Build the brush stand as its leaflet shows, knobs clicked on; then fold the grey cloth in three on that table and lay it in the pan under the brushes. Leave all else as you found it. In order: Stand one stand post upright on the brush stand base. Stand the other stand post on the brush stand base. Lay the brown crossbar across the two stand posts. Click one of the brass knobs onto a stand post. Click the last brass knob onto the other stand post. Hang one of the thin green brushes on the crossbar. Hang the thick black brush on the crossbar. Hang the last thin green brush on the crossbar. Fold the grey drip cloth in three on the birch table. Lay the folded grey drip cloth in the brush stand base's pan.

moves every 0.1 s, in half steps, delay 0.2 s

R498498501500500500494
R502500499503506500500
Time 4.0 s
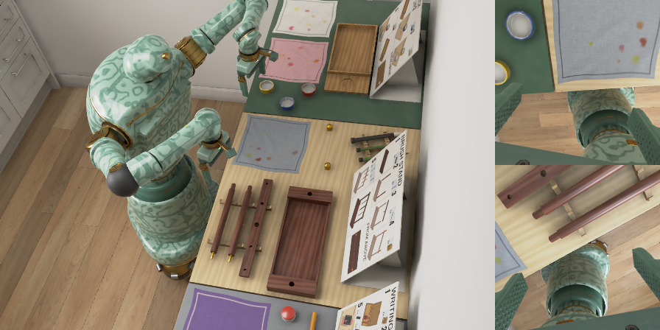C553 R435856512499600500449499414110e379802466 L465851597500600501449501414110e471810667

R504504499504514502490 L498498501
R507510496508522504500
R510512497512528505489
R512514495515532506500
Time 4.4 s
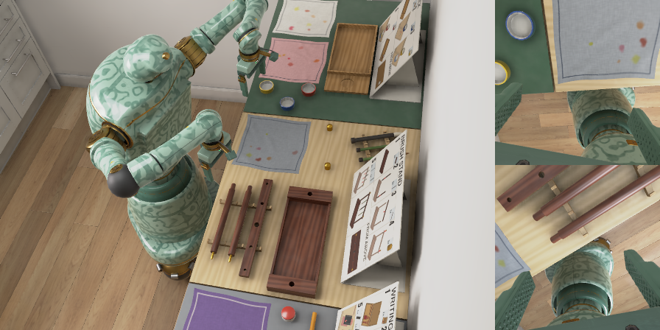C553 R437857511497600505439502421083e380804465 L465851597500600501449501414110e471810667

R512512495514532504490
R512512495512532505500
R512512495512534505489
R512514495514534504500
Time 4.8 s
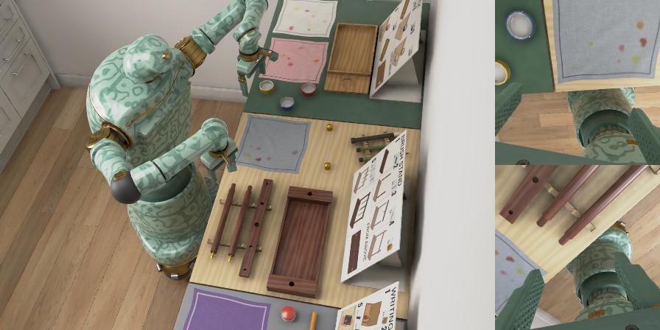C553 R439860510496599514424506435073e380809463 L465851597500600501449501414110e471810667

R512514495514532504490
R513512497515532506500
R515512496515534506494
R515512496512534505500
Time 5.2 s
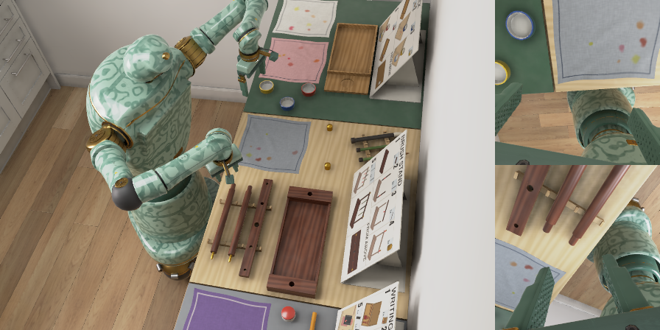C553 R442862510497597525410508456052e380814461 L465851597500600501449501414110e471810667

R515512496512532505500
R513512497514532504500
R513512494514532504500
R515512493514534504500
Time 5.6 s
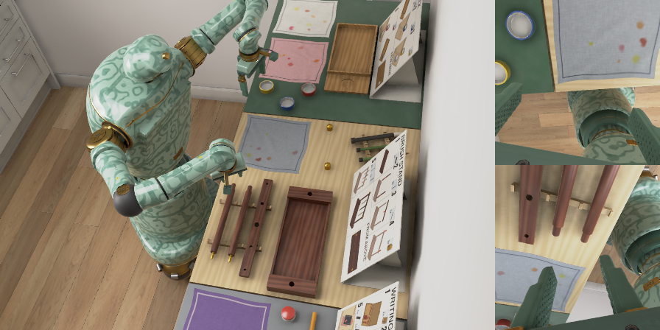C553 R445865509500594535402507480046e379819459 L465851597500600501449500414110e471810667

R515512496515534506500
R515512496515532506500
R515512493512532505500
R513510494511530504500
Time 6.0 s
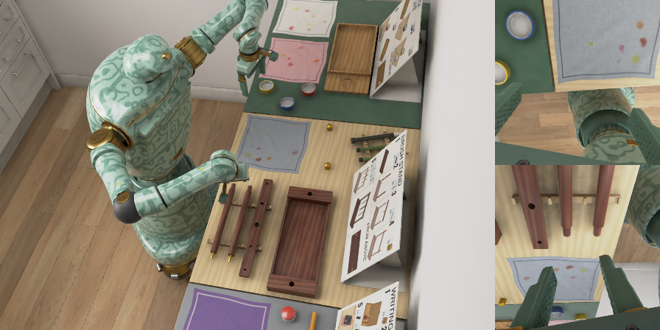C553 R449868507506590544400504505046e378824457 L465851597500600501449501414110e471810667

R510508497510524502500
R507506499507516502500
hold
hold
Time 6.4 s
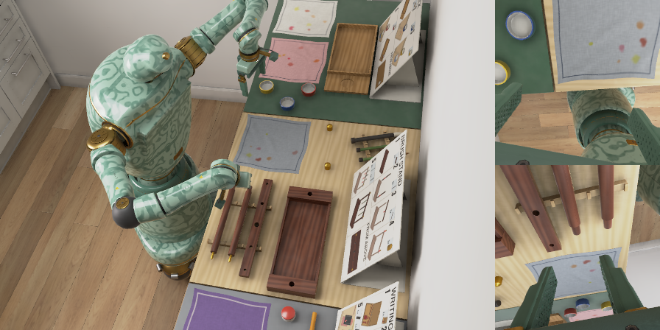C553 R451870506512587548403500523046e376828456 L465851597500600501449501414110e471810667

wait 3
R497498500
hold
hold
R499502498
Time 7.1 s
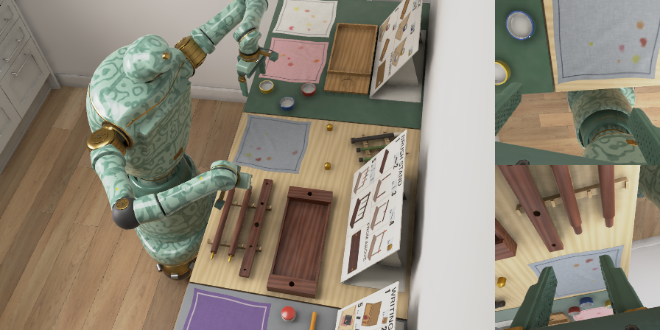C553 R451870506512587548403500524046e376828456 L465851597500600501449501414110e471810667

R497520490
R492542478
R490564467
R488578461
R488586461500498500500
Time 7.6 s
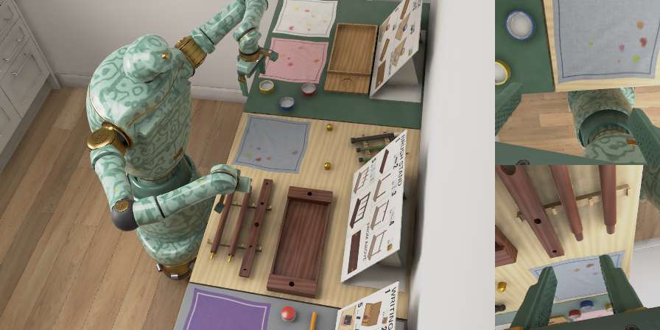C553 R450878502512587549403500524046e374832454 L465851597500600501449501414110e471810667

R490586464e488532495
R492580475
R495570488
R497554497
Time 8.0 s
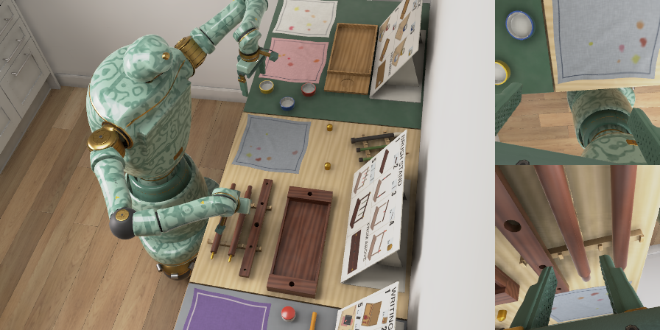C553 R448896495511586549403500523046e371839453 L465851597500600501449501414110e471810667

R500534500
R498516501
hold
hold
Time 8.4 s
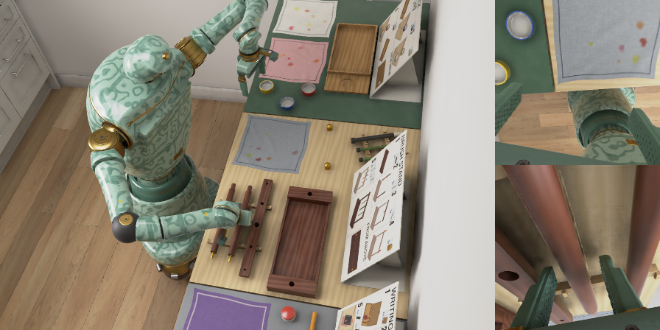C553 R448904494511586549403500523046e372844453 L465851597500600501449501414110e471810667

R500498500500500500460
R500500500500500500460
R500500500500500500463
hold
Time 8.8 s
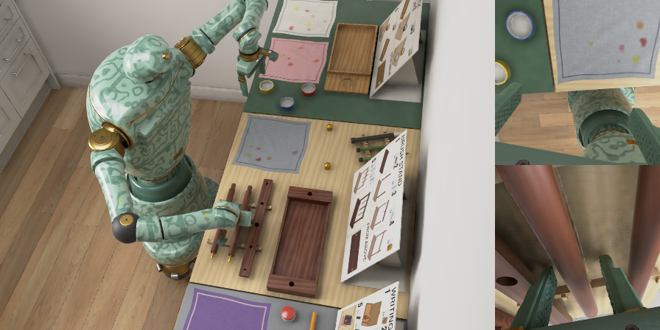C553 R448905494511586549403500523023e372844453 L465851597500600501449501414110e471810667

hold
hold
R499480498496498498500 L505502475495508497494
R500462494492498499500 L513506447490516495483
R507450484482494497500 L519510424486524493500
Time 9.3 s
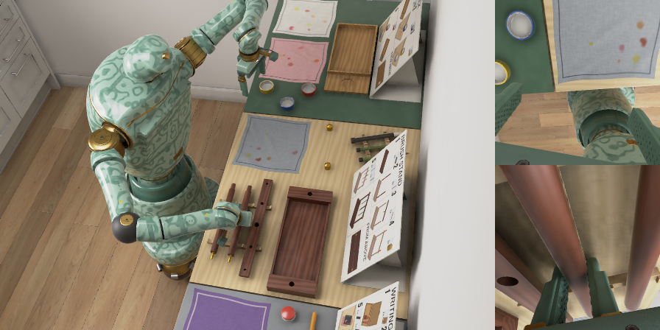C553 R448903494511587548403500522020e371843453 L466852595500600499447500415104e472810666

R511450473473490496500 L523514410481528493490
R517448462468488496500 L525514403479532491500
R521448454465486496500 L526512400478532490489
R523452449465488496500 L524512398478532490500
